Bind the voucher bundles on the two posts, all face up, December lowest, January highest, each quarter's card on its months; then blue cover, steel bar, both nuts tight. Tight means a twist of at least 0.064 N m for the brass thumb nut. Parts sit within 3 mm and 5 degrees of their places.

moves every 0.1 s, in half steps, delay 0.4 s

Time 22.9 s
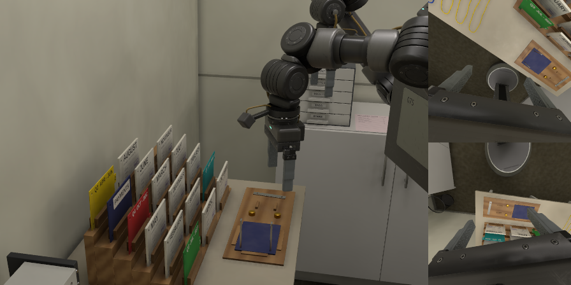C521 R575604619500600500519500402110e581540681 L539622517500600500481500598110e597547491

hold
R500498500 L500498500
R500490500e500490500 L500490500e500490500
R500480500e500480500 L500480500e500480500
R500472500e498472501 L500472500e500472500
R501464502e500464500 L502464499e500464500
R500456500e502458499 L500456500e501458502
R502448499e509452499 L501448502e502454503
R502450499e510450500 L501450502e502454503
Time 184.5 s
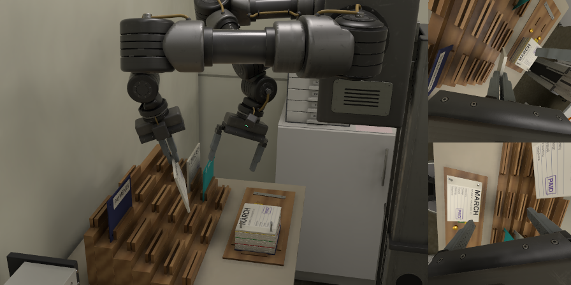C521 R512643582467593482409464478110e499551636 L477632561530594514593468515004e474546496

R464452518493476522500 L494488546507474475500
R462456515493474522500 L492486545507474475500
R455472505495476521500 L491486543509474474500
R448490495496478518500e548558571 L491488543507474475500
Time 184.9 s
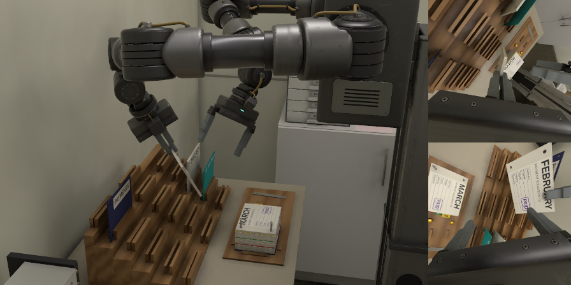C521 R504633585457586471422449464110e502548654 L476630570543586526581450530004e474551499

R454510486496486512500e531554540 L493492535506478481500
R466522483497494507500 L493492525505484487500
R484518484 L496496512503492493500
R496508491
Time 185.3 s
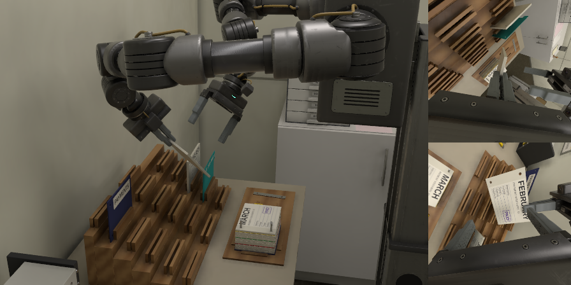C521 R495624588451577459439436454110e512554676 L474627580552576540564435541004e474556503

hold
hold
hold
hold
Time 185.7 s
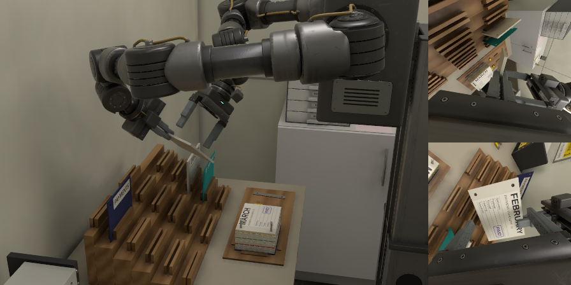C521 R487627586449573455445432451110e516563680 L472626586554568548551427546004e475560505

R493512490500498500500
R488522484
R488524484
R489518488
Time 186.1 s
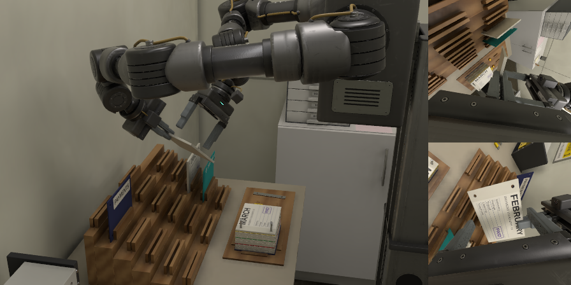C521 R487627585449573455445432451110e516563680 L473626586554569548551427546004e475560505

R493512493498500501500
R495506496
R497502500
hold
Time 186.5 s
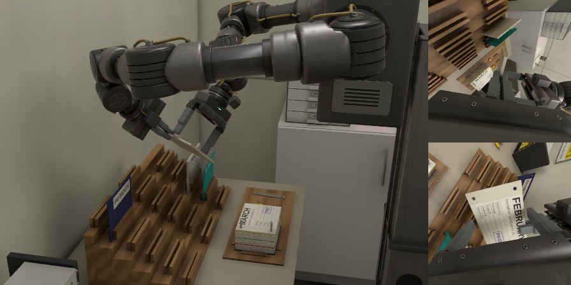C521 R486631583450573454446432451110e516567679 L472626586554569548551427546004e475560505

hold
R502500499500500500486
hold
hold
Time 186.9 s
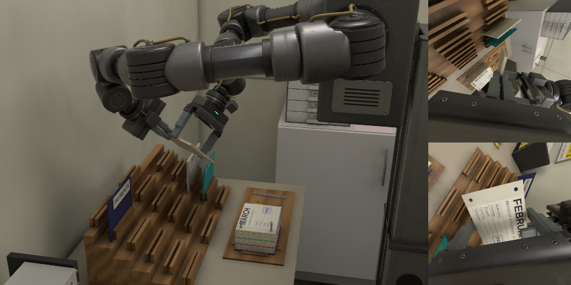C521 R484633582449573454446431451110e516570678 L472626586554569548551427546004e475560505

hold
hold
hold
L500498500502500499524
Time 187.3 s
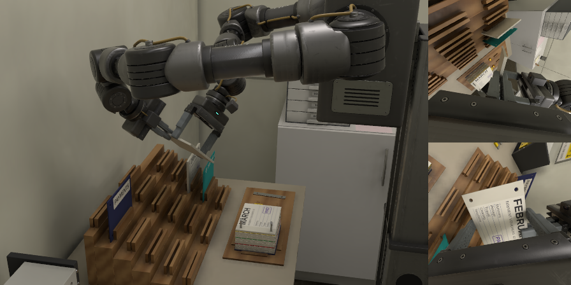C521 R484633582449573454446431451104e516570678 L472626586554569548551427546004e475560505

hold
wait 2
R504504499502502499500 L493490493
R513512498503506493500 L479474481
R522520497502512489500 L475466464499504506500
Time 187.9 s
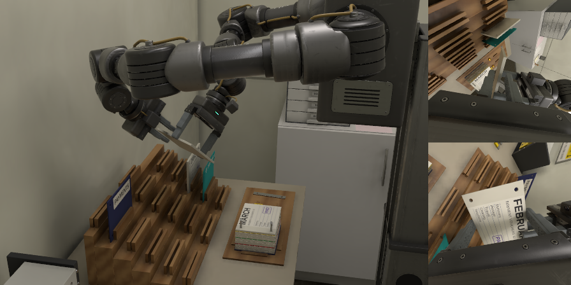C521 R484633582449573454446431451104e516570678 L472625586555568549551427545028e475560505

R532528497504518485500 L481470449496512512500
R538532495506520484500 L495486445497520520500
R541534495507522483500 L512504447497524524500e499472461
R541534495506522481500 L521516453496524525500e499476461
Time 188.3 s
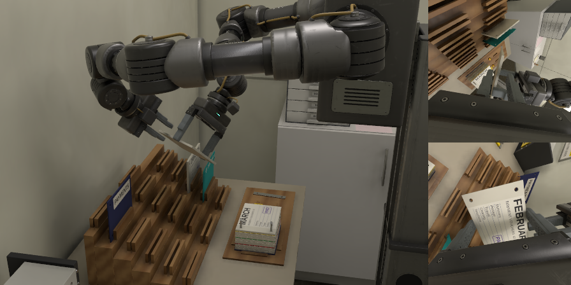C521 R486635582450575456443434452104e515570676 L470622583554568549551427545028e475558505

R541534495506522481500 L523518457496524525500
R541534495506522481500 L522520458496526525500
R541534495506522481500 L522518458497526527500
R542534497506522481500 L522518458497526527500
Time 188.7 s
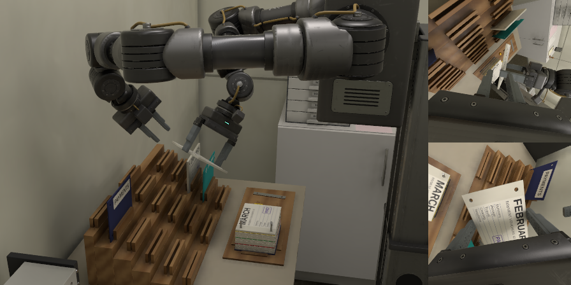C521 R494642581454582466428443460104e509569666 L470620572550577539568437538028e474551498

R544532496506522481500e483496438 L522518455496526525500
R544534496506522481500e484486436 L520518456496526525500
R543534494506522481500e489492439 L520518459497524527500
R543534494504522482500e493500449 L522518458497524527500
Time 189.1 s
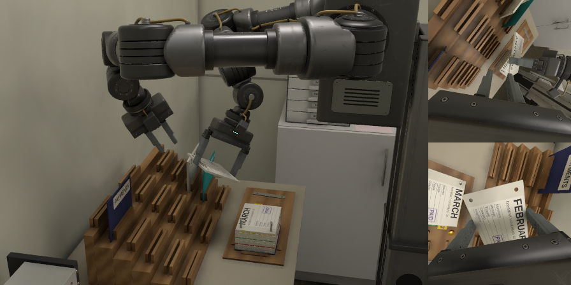C521 R503649580461589476415456471104e504569652 L474625563540587529584453525028e474547491

R543532494504520482500e495500452 L520516459496526525500
R544532496506520481500e498504455 L520516459496526525500
R544532496505522479500e503514463 L520516459496526525500
R544532496504522482500 L520516459496524525500
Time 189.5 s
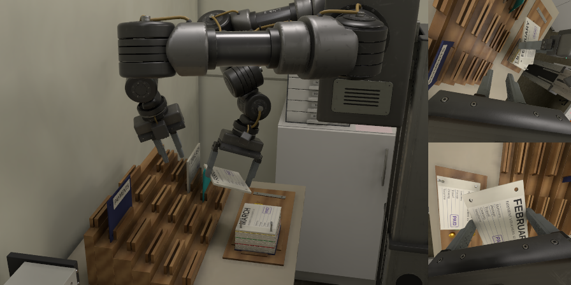C521 R512657579471595486406469484104e502568639 L479629554527594520595471510028e475545484

R544532493504522482500 L520518459496524525500
R543532494506520481500 L519518462497524527500
R543530494504520482500 L519516462496526525500
R537526496504518485500 L517514466496522522500
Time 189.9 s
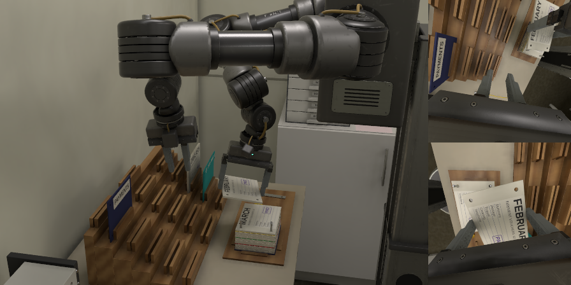C521 R521664578483598493402483498104e502569630 L483632545511598514599490491028e477544479

R528520498504514488500 L515510472498518518500
R516512498501508492500 L509506481498512511500
R509504499
hold
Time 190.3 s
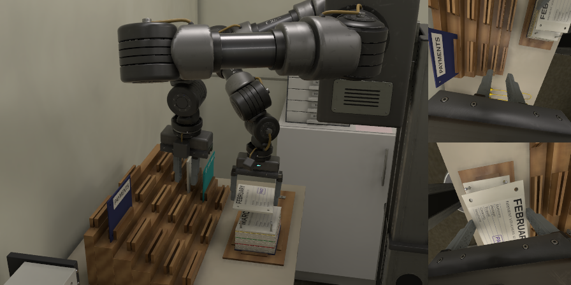C521 R530671577495600499401495513104e504576626 L487636537495599510596508473028e478545475

hold
hold
R496500483
R491500470
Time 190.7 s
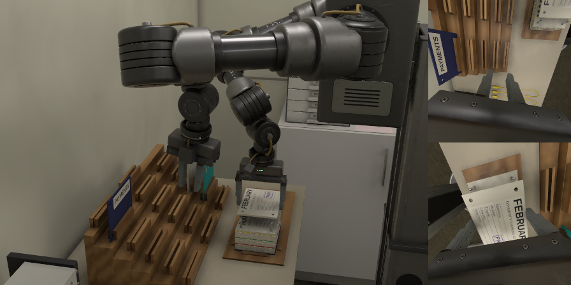C521 R533673577500600500402500518104e505580625 L489637533488599510593514467028e478546474

R495502476
R499504491
R500508500
R500512503498500501500
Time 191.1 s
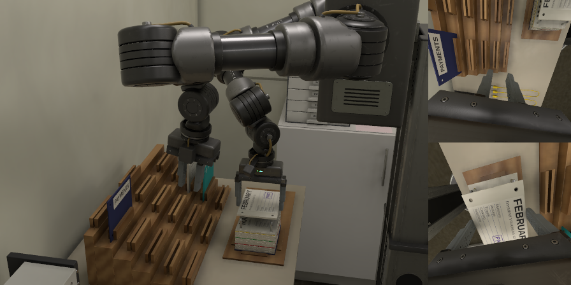C521 R533673575500600500402500518104e505580624 L489637534489599510593514467028e478546474

R501518502
R500524500
R500528500
R500526500500500500510
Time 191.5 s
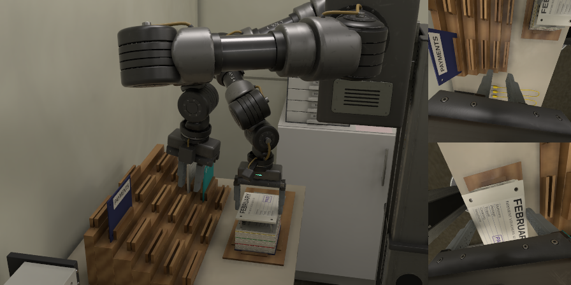C521 R532674572500600500402500518104e505580621 L489637533489599510593514467028e478546474

R500516500
hold
hold
hold
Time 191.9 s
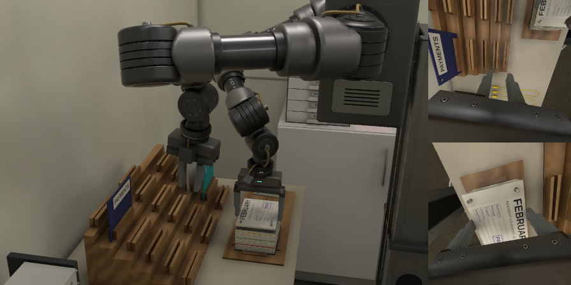C521 R532680572500600499402500518104e507584622 L489637533489599510593514467028e478546474

hold
R500474500
R498446504500500500460
R488428518500500500460
R476426539500500500460
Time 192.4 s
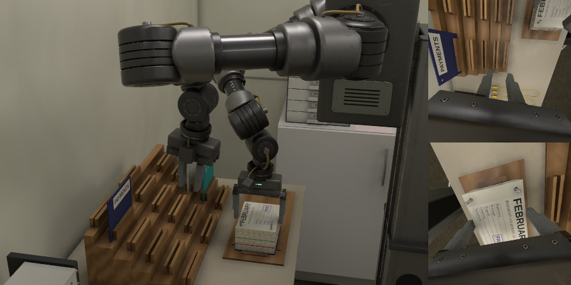C521 R532681572500600499402500518110e507585622 L489637533489599510593514467028e478546474

R461438562500500500460
R451458579502500499460
R448468586502500499460
R447470584500500500468
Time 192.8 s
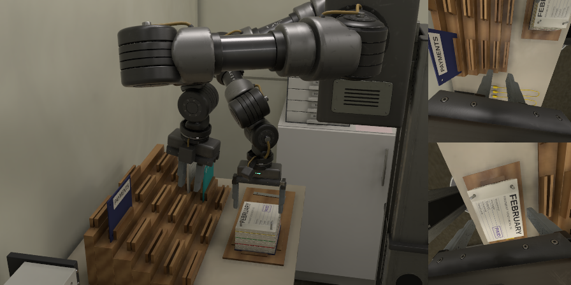C521 R531671574500600499402500518103e504579624 L489637533489599510593514467028e478546474

R445470585
R447470584e518452590
R447470584
R445470585
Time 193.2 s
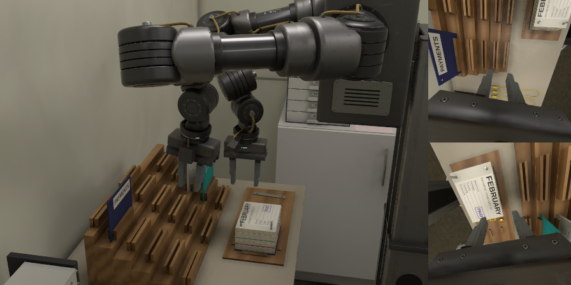C521 R521661589500600500402500518045e502567641 L489637534489599510593514467028e478546474

R445470585
R445470585
R447470584
R446474583
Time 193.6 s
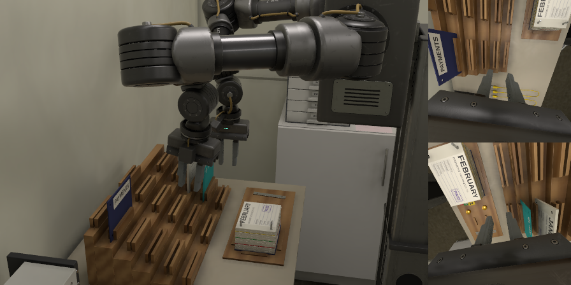C521 R509654607499600500402500518028e505557662 L489637533489599510593514467028e478546474

R445494578502498499500
R448518569
R461536545
R475542520
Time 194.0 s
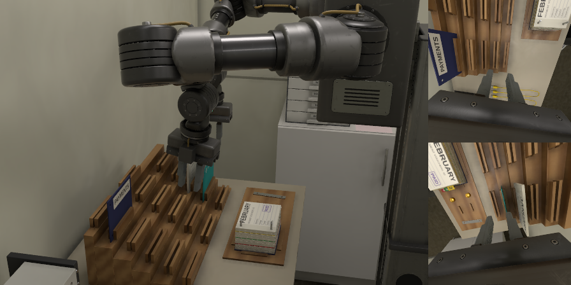C521 R498648625500600499402500518028e512550677 L489637534489599510593514467028e478546474

R490530503
hold
hold
hold
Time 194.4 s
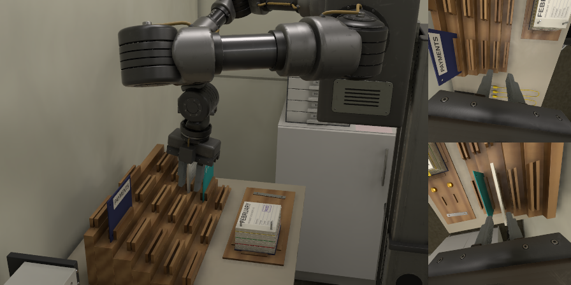C521 R487650639501600500401501517028e516550683 L489637534489599510593514467028e478546474

R503516500
R502530499
R503536498
R503532498
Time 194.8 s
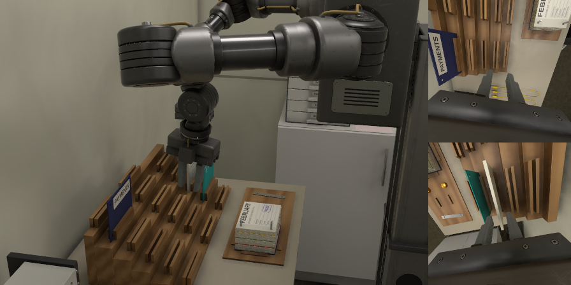C521 R485654640500600500401500517028e516553682 L489637533489599510593514467028e478546474

R503520498
hold
hold
R501500502498500501472
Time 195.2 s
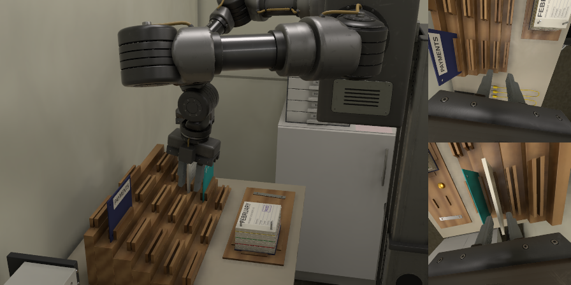C521 R486659640500600500401500517028e515556681 L489637534489599510593514467028e478546474

hold
hold
hold
hold
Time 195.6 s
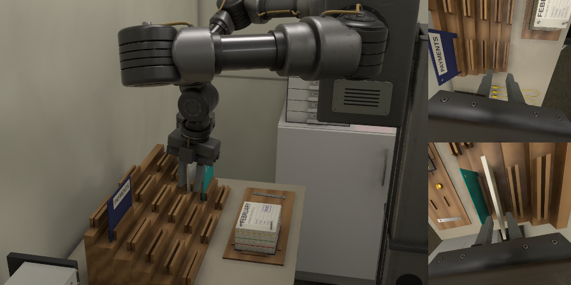C521 R486662639500600500401500517028e515558681 L489637533489599510593514467028e478546474

hold
hold
hold
R500472500 L500496507502504503540
R500442500e500456507 L499494516505508507540
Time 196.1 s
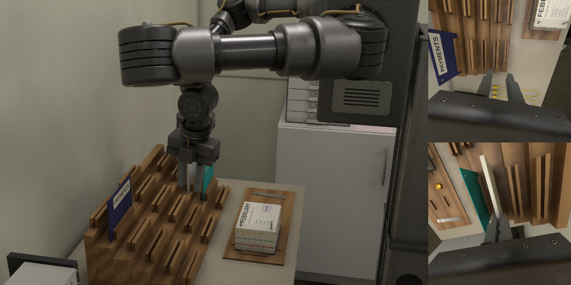C521 R486662639500600499401500517005e516558681 L489637533489599510593514467028e478546474

R502416499 L499490526507512510540
R502400499 L498486531508516511540
R501394494499504498500 L497484534509518513540
R499398488497508495500 L497482537510518515540
R500428473491514487500 L497484537510518515533
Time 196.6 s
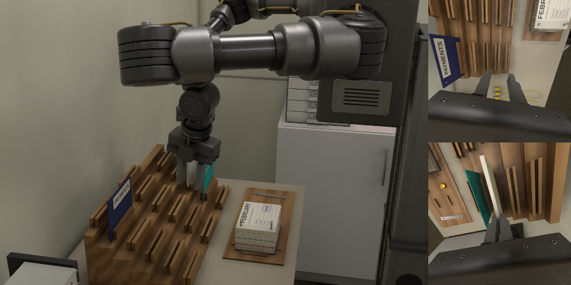C521 R486654639500600499401500517005e516554682 L488636536486598513591518463041e478546474

R500458458486522480500 L497484537511518512500
R501482453485526479500 L495484538511518512500
R499492450485526479500 L495484538510520515500e497502507
R500498451485526479500 L497484537510520515500e496498505
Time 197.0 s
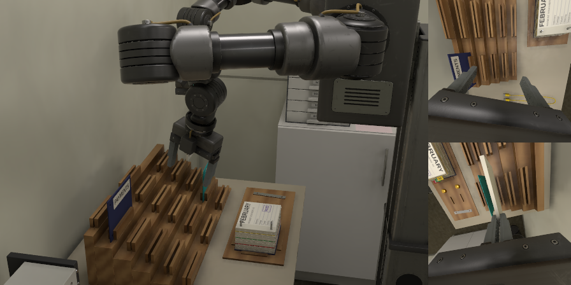C521 R486632638502600498402502521005e518540685 L488633543478595521584529454099e477546477

R501496453483526480500 L499482537509518513500e499504506
R502496452483526480500 L499482537509518513500e500512503
R500496451483526480500 L499482537512518514500e503516493
R500496451485526479500 L499482537512518514500
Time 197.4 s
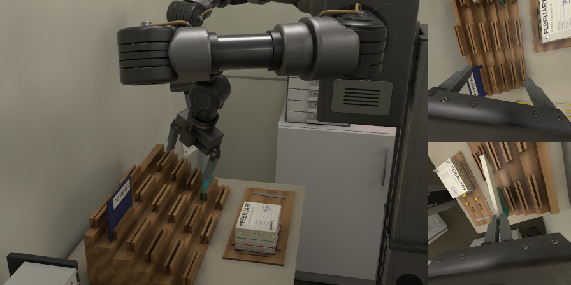C521 R486629628516598486410520537005e515539681 L486629551473591532573541445110e477546479

R499494450483526480500 L497480537510520515500
R500496451483526480500 L497484537509520513500
R498494452483526480500 L498484538512518514500
R498494452485526479500 L497488544512518514500
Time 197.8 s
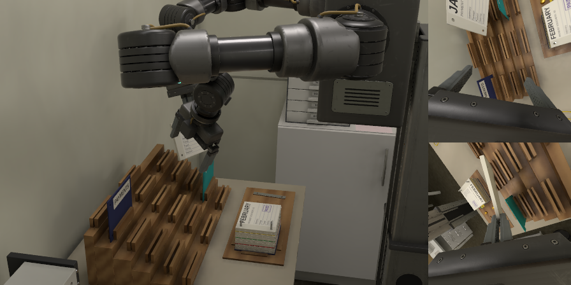C521 R487628617526592470423539551005e513544678 L486626559469585542560552439110e477548479

R498494452485526479500 L494494546509518513500
R497494451483526480500 L488510548508514511500
R496494453483526480500 L486524549507510507500
R498496462486522483500 L488528538
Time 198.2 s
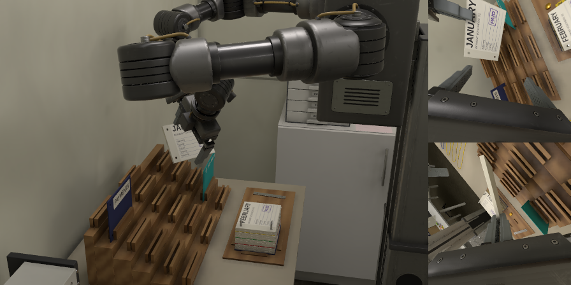C521 R486627607533583455441555559005e511550676 L485622568468578553546562436110e477552478

R498496472489516488500 L490522524501502502500
R500498486495508493500 L495512511
hold
L502500499
